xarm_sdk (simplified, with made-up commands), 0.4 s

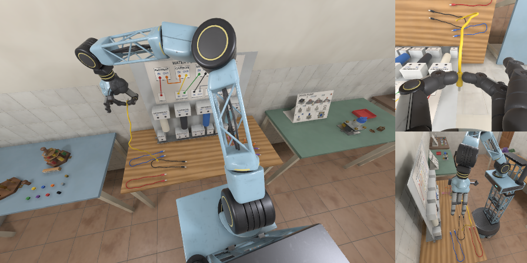R 690 399 1426, 17 -4 -99, 15 99 -1, 6, tips 0 -18 158, 30 95 177, 0 11 161, -30 95 176. Base. Head -16 50. Camera 14 182 1891, 62 -18 -77, -28 -96 0
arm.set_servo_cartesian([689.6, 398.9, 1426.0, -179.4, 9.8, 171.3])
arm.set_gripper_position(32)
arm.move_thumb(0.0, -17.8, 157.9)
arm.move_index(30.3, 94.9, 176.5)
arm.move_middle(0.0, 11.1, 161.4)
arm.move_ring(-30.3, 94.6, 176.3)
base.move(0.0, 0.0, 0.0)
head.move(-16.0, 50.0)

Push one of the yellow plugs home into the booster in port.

arm.set_servo_cartesian([698.8, 446.3, 1333.4, -179.7, 10.0, 170.3])
arm.set_gripper_position(0)
arm.move_thumb(0.0, 0.1, 145.7)
arm.move_index(30.3, 94.8, 176.6)
arm.move_middle(0.0, -16.7, 142.0)
arm.move_ring(-30.3, 93.6, 176.3)
